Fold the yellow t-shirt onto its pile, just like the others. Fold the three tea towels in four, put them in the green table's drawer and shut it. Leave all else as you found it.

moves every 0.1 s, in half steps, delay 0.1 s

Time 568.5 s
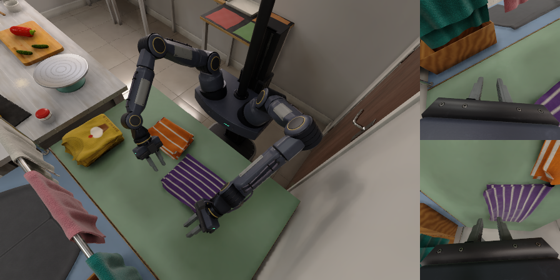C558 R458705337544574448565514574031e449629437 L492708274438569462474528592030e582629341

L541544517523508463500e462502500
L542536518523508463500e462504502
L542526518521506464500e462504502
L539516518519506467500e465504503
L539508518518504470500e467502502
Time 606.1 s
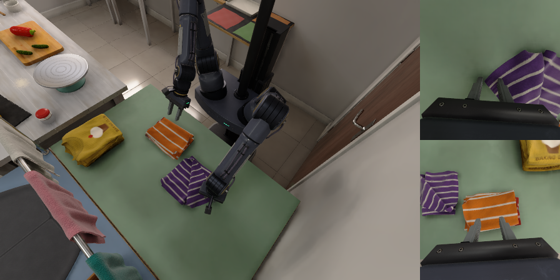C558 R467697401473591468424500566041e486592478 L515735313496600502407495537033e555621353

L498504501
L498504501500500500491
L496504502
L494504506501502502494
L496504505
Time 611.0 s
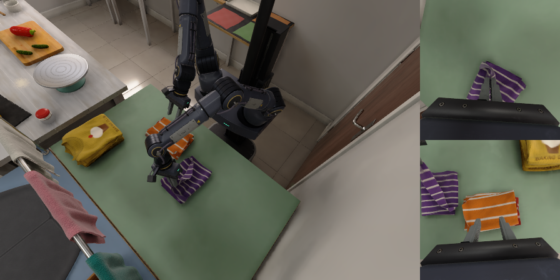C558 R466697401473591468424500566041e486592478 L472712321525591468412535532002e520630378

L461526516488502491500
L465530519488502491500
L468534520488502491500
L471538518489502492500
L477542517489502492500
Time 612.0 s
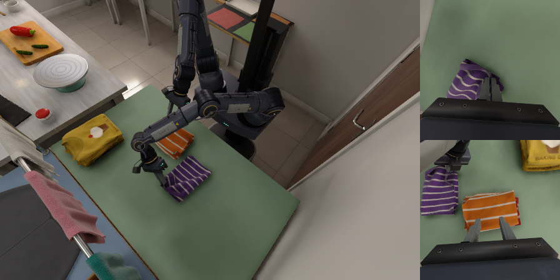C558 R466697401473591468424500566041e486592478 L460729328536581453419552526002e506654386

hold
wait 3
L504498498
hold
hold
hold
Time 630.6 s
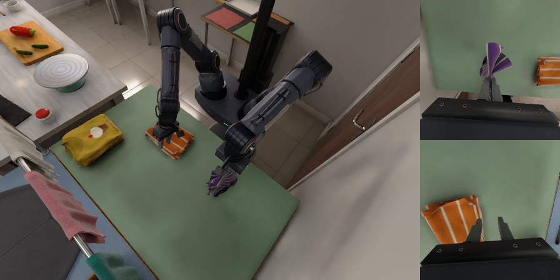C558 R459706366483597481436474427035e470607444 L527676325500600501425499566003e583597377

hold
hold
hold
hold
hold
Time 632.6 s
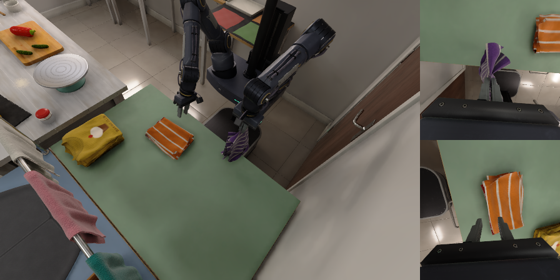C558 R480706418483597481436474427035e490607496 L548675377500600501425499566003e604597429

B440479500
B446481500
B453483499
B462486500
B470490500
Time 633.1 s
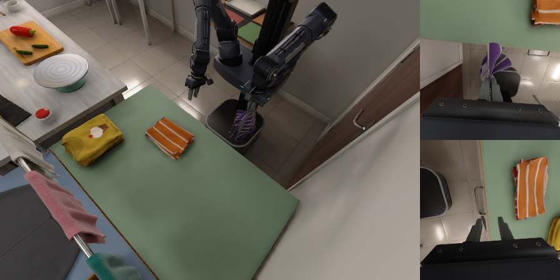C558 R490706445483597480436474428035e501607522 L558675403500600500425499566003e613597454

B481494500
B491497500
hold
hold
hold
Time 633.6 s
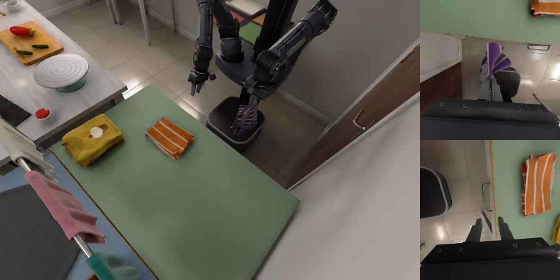C558 R492706449483597481436474427035e503607527 L560676407500600501425499566003e615597459

hold
hold
hold
hold
hold
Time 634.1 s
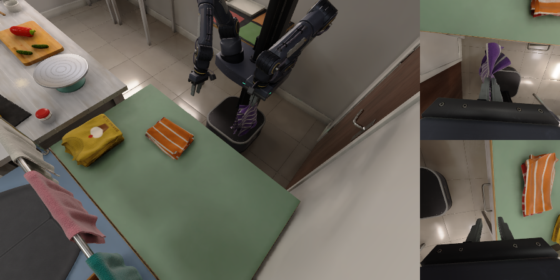C558 R492706449483597481436474427035e503607527 L560675408500600501425499566003e616597460

hold
hold
hold
hold
R501532497
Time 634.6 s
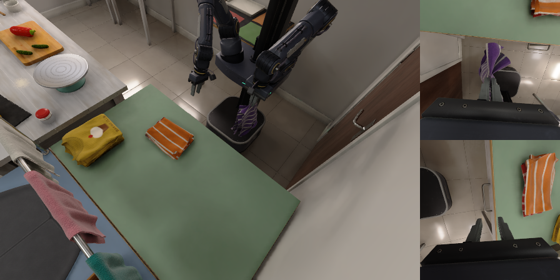C558 R492706449483597481436474427035e503607527 L560675408500600501425499566003e616597460

R503564494500500500497
R502584492
R502580492
R505582493
R505582493498500501496
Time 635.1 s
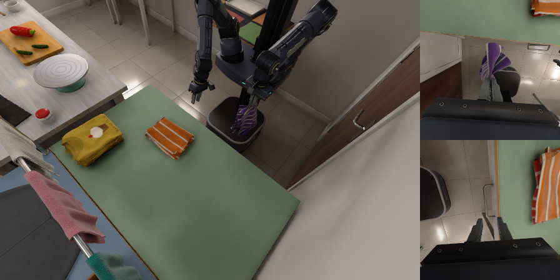C558 R492725447483597481436474427032e502615515 L560675408500600501425499566003e616597460

R504580491
R503576494
R501548497
R500514500499500498500
R501498502
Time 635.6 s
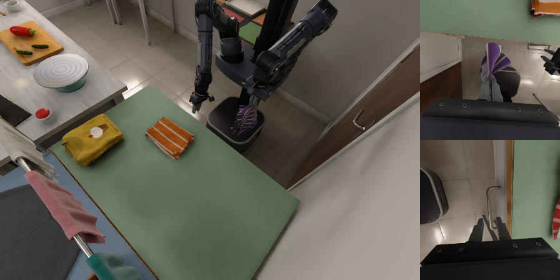C558 R493740445483597480436474428028e502622507 L560675408500600501425499566003e616597460

hold
hold
hold
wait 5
R496520497
R493540495
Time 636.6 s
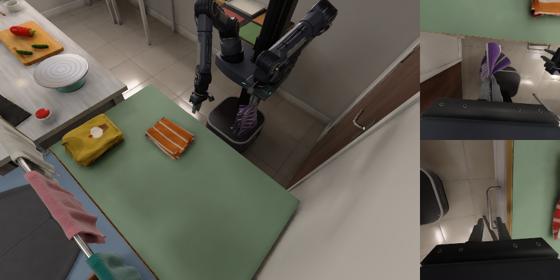C558 R493741445483597480436474428028e502623506 L560675408500600501425499566003e616597460

R491552491
R491552491
R493552490
R492548493
R495528496
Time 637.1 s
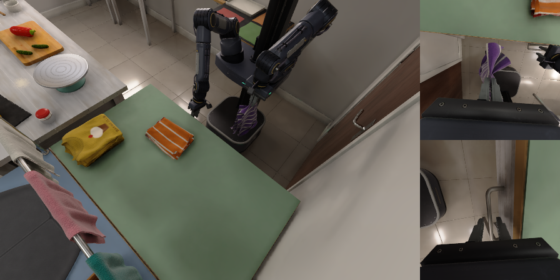C558 R490755442483597480436474428028e501633499 L560675408500600501425499566003e616597460

R498512501
hold
R501498502500500500486
hold
hold
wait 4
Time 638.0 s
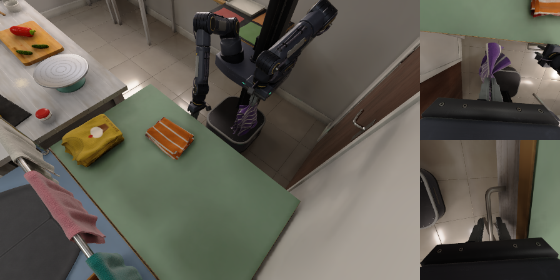C558 R490756442483597480436474428023e501634498 L560675408500600501425499566003e616597460

hold
R501498502500500500486
hold
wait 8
R505498509
R509498513
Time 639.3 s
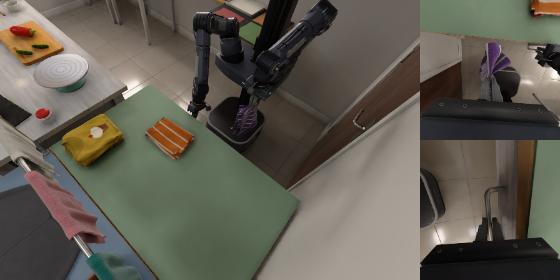C558 R490756442483597480436474428010e501634498 L560675408500600501425499566003e616597460

R514498517
R516498521
hold
hold
hold
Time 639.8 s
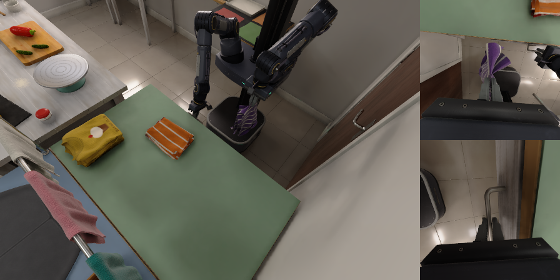C558 R491756443483596480436473428010e503633498 L560675408500600501425499566003e616597460

hold
hold
R524500528504502498500
R541500546507502496500
R550500559508502493500
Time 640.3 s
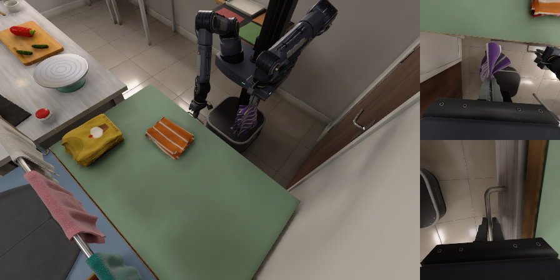C558 R494756447483597481436475428010e505631498 L560676408500600501425499566003e616597460

R550500559508500493500
R550500559508500493500
R550500559510500493500
R549500557510502493500
R550500559510502493500
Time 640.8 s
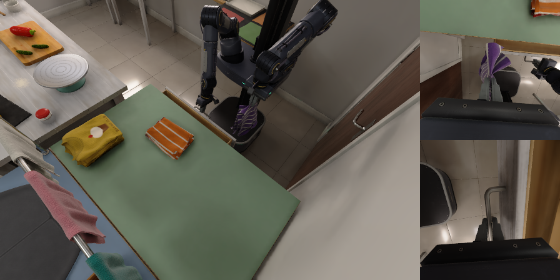C558 R505756459488598485435481426010e511626499 L560676408500600501425499566003e616597460

R550500559510500493500
R550502559510500493500
R551502561508500493500
R551502561508500493500
R550502559510500493500
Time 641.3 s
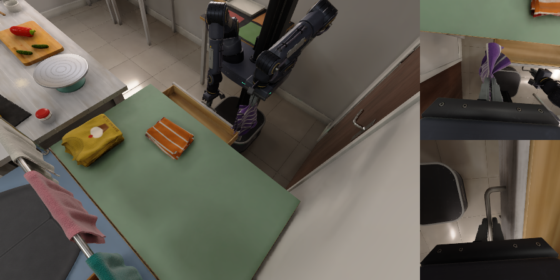C558 R516756471492599490434487426010e518622499 L560675408500600501425499566003e616597460

R547502557510502493500
R534502541
hold
hold
hold
hold
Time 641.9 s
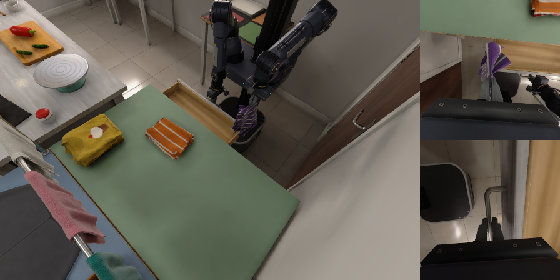C558 R522756477494600493434491425010e521621499 L560676408500600501425499566003e616597460

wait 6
R518502524505500497500
R528502535506500494500
R527502533
hold
hold
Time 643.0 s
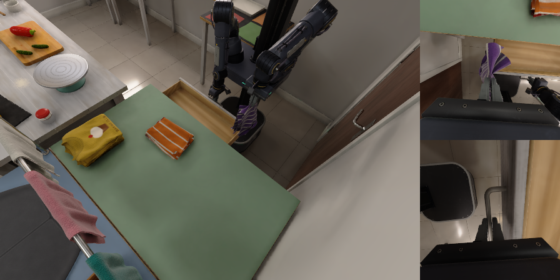C558 R525756480496600495434493425010e523620499 L560675408500600501425499566003e616597460

hold
hold
R518502524505500497500
R528502535506500494500
R527502533
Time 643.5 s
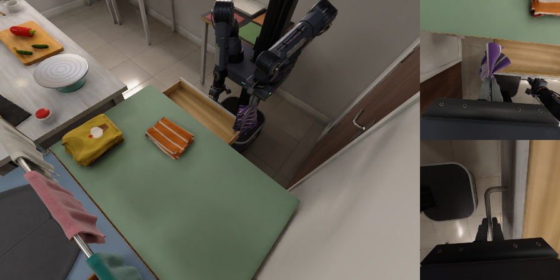C558 R527756483497600496434495425010e524620499 L560676408500600501425499566003e616597460

hold
hold
hold
hold
R518502524504502495500
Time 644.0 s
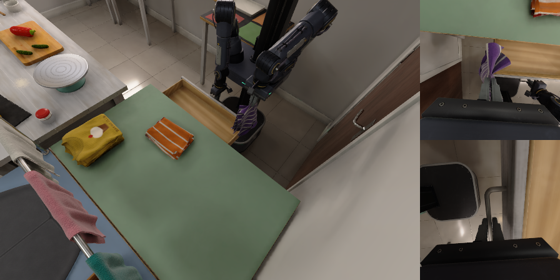C558 R528756484497600496434495425010e525620499 L560676408500600501425499566003e616597460

R528502535508502493500
R527502533
hold
hold
hold
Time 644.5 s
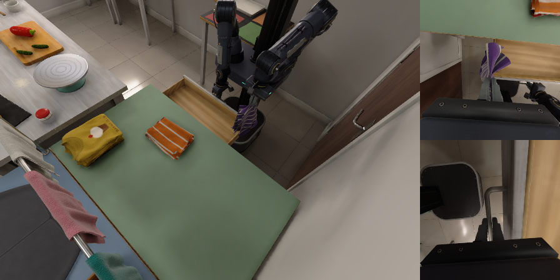C558 R531756487499600499434498425010e525619499 L560675408500600501425499566003e616597460

hold
R517502523504500495500
R528502535508500493500
R526502531
R516502521
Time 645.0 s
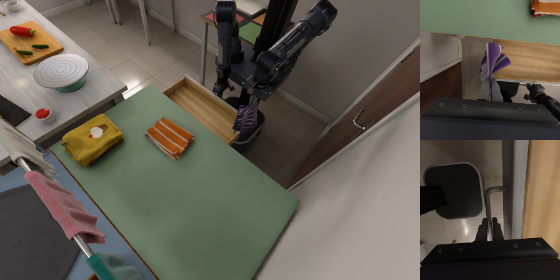C558 R534756491501600501434501425010e525619499 L560675408500600501425499566003e616597460

hold
hold
hold
hold
R518502524506500494500
R528502535508500493500
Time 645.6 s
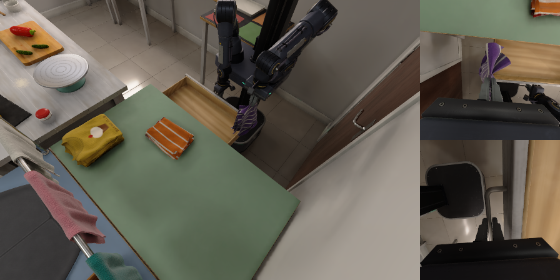C558 R534755491501600501434502425010e525619499 L560676408500600501425499566003e616597460

R524502532
R515504519504500495500
hold
hold
hold
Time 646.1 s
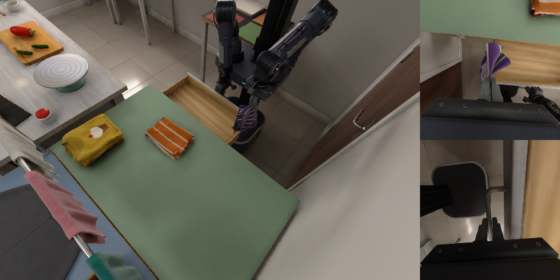C558 R537755494504600504434505425010e525620499 L560675408500600501425499566003e616597460

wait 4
R505504509502502499510
R504504507502502499518
R503504505
hold
R501502502
R500494500
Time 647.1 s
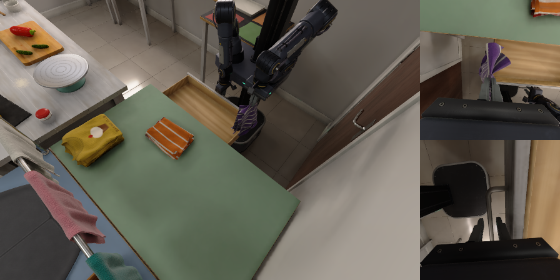C558 R537756495504600505434506426028e524620498 L560675408500600501425499566003e616597460

R497464499
R495434498
R487418498
R479422495498498501505
R467428490496498502500
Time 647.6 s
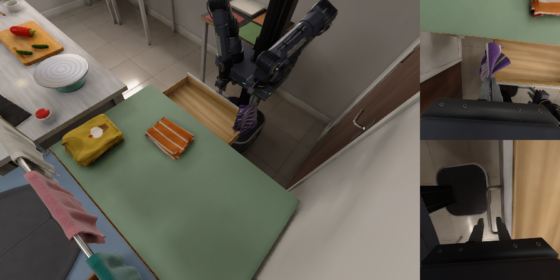C558 R535741494504600504434506425028e514610513 L560675408500600501425499566003e616597459

R455432488494500506508
R448436487492500507500
R445438487492500507511
R441440484494500506500
R439440483494498506503
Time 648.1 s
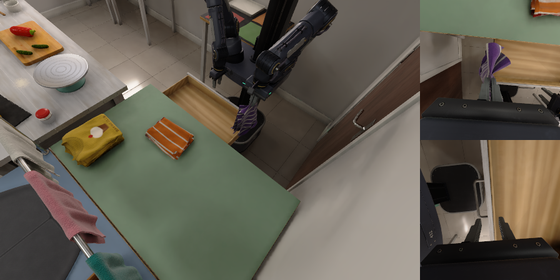C558 R522725490499600498434498425039e507602533 L560675408500600501425499566003e616597459

R436444482494498506500
R433450482494500506503
R431456478496502505500
R429460477497500504500
R428462476497500504500
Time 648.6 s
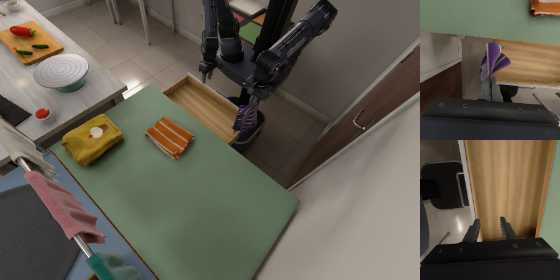C558 R504712484495600494434493425045e503600544 L560675408500600501425499566003e616597459

R426460476497500504505
R428460476496500505500
R429462477496500505503
R428462476
R426460476496500502500
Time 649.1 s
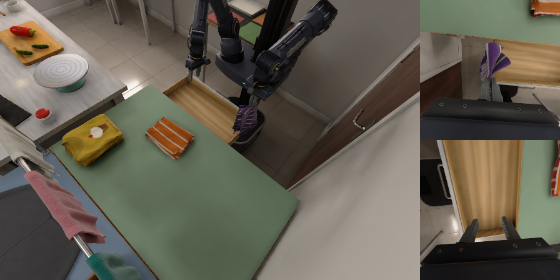C558 R485702477493599492435489425053e500601547 L560675408500600501425499566003e616597459

R428462476496500502500
R431462478496500505500
R458476486
R484490495499500503503
R501500502500500500500
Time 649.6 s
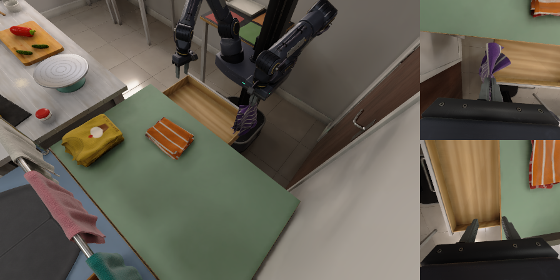C558 R472695473491599490435486425053e497603547 L560675408500600501425499566003e616597460

hold
R501498502
hold
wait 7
R496506484 L496508514500488500500
R488512465497500499500 L489516526500476500500
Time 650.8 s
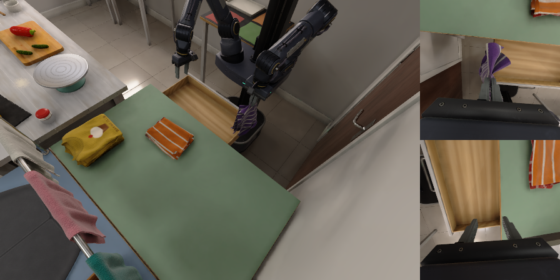C558 R472696472491599489435486425056e497603546 L560676408500600501423499564003e616597460

R483514457 L486522533500470500500
R484512458497500499500 L486520533500472500500
R486514458497500499500 L488520532500472500500
R486514458 L488522532500470500500
R486514458497500499500 L490528528499474498500
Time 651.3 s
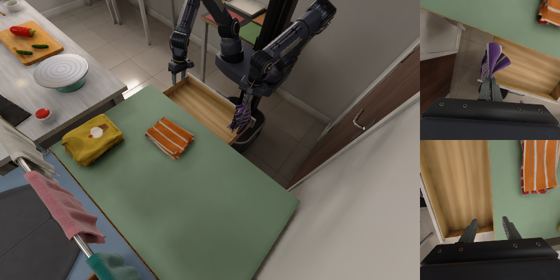C558 R468700460492599488435486426056e493609536 L556682416500600500409500542003e614597461

R486512458 L490532524497478499500
R486514458497500499500 L493542517497486499500
R484512458497500499500 L497548511
R484514458496500497500 L497552506499500498500
R485514456 L496554505498502496500
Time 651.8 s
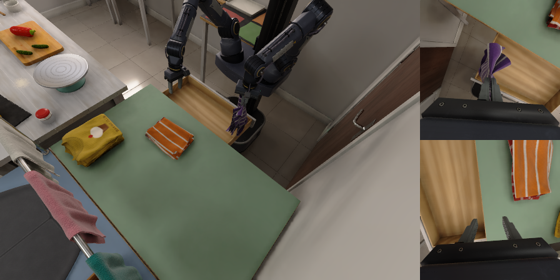C558 R464704449494599486434485426056e489616527 L554693420501600499405501533003e610597460

R486514458 L491552509495502496500
R486512458497500499500 L486546517494504494500
R484512458 L478536523493510492500
R484514458497500499500 L472530529493512490500
R486514458497500499500 L469528531490514490500
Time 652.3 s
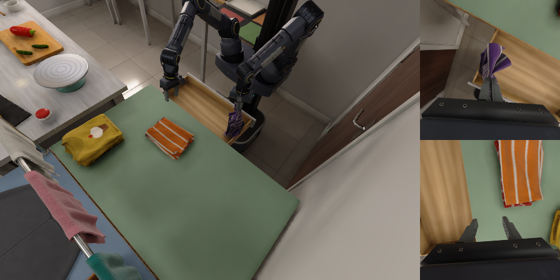C558 R460708437495599485434485426056e487625517 L549705424507600494408509538003e600600458

R487514459497500499500 L469528531492514489500
R486512458496500497500 L467530532492514489500
R486512458 L467528532492514489500
R483514457497500499500 L465530532491514487500
R485514456 L467530532492514486500
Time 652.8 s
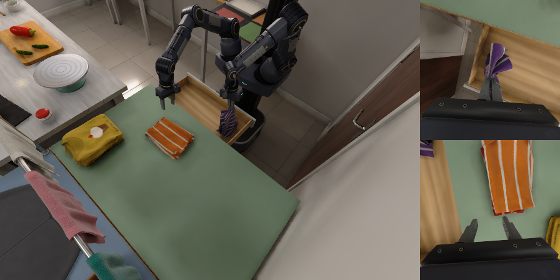C558 R456711426497598483434485426056e487637508 L540713432517598485415522548003e586603461

R483514457497500499500 L469532531493512488500
R487512459 L469532531494510489500
R493508474 L469532531494508489500
R500502491 L471534530494508489500
L472534529494508489500
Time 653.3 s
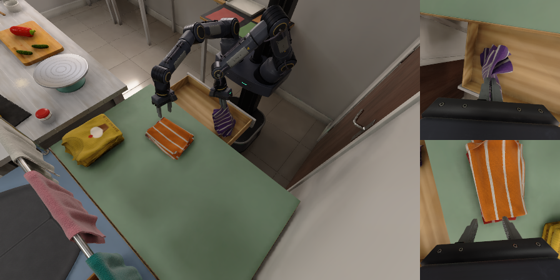C558 R453714418497598482434485427056e489649499 L532721439525594478422533554003e571610465

L471536530494508489500
L471536527494508489500
L471538527495508491500
L471538527495506491500
L471538527495506491500
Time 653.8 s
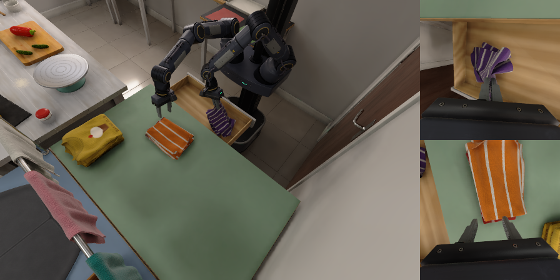C558 R453714418497598482434484427056e489649499 L524731446532591473429542557003e557619470

L471540527495506491500
L475540525496504493500
L473538526495502496500
L471540527495502496500
L473540526495502496500
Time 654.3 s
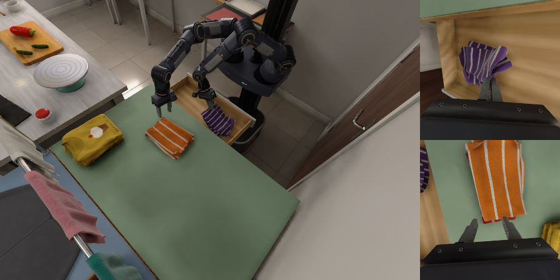C558 R453714418497598482434484427056e489649499 L517741452537587468434549557003e546631476

L473540526495500496500
L472538529495500496500
L475536525495500496500
L484524518
hold
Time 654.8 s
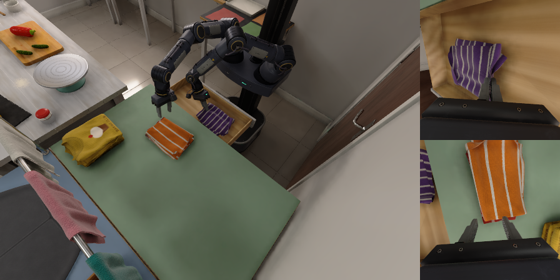C558 R453714418497598482434484427056e489649499 L510751458540585465436553555003e539643482

hold
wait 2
L502498499
L503498496
R504498500
hold
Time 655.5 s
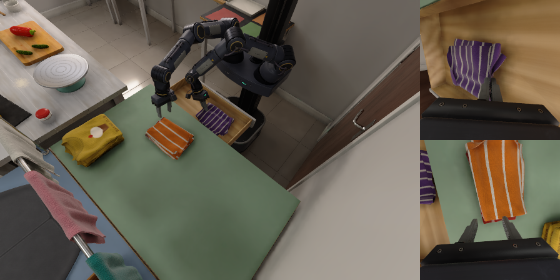C558 R453714418497598482434484427056e489649499 L510751458540585465436553556003e539643481

hold
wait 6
L501498502500500500510
L497498504500500500512
L496498505
L497500506500500500519
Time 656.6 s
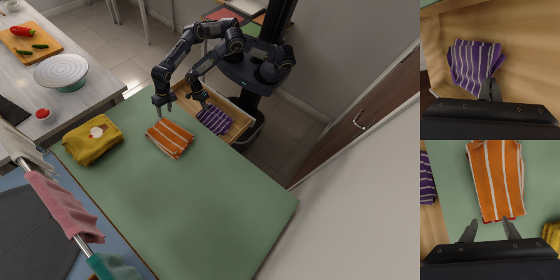C558 R453714418497598482434484427056e489649499 L509751458540585465436553556015e539643481

L498500505
L497498506
L490494510502500504500
L484492516506500506500
L481488519507500508500
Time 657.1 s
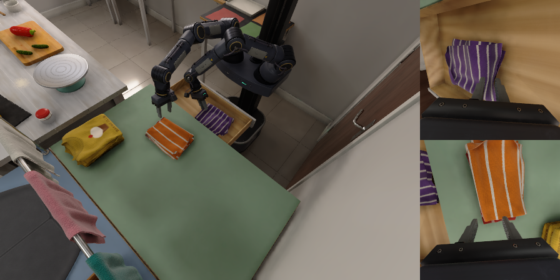C558 R453714418497598482434484427056e489649499 L507750461538586466435551556022e539643482

L481484519507500508504
L486466512510500510500
L491446505511500512506
R504498503 L496434500513500516500
L496436502512500514500
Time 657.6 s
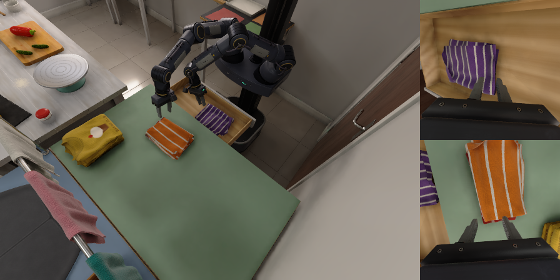C558 R453714418497598482434484427056e489649499 L503741463529592474431539560028e544634479

L498458501509500509500
hold
hold
hold
L515474478502506508503
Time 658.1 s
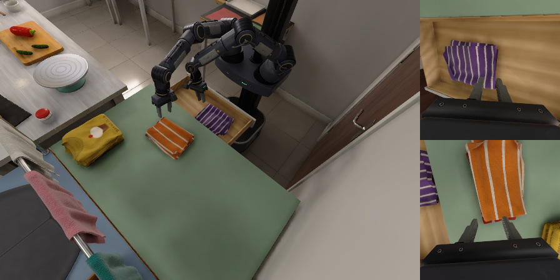C558 R453714418497598482434484427056e489649499 L502735463526594478429534562028e547629477

L527450458503512514506
L535436447505514518500e571434450
L533438448507514517509e575442450
L532438446507514517500e577446454
L531440449507514517503
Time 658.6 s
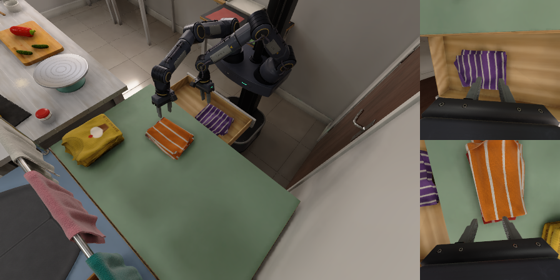C558 R453714418497598482434484427056e489649499 L510721451510598480433521571037e564614467

L531438449507514517500
L531442452507512517500
L521462471504508512500
L509484488
hold
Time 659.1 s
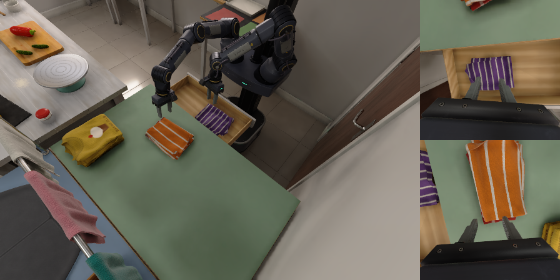C558 R453714418497598482434484427056e489649499 L515710442497599484438511578040e580606460

hold
L501498502
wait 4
L500500504
hold
hold
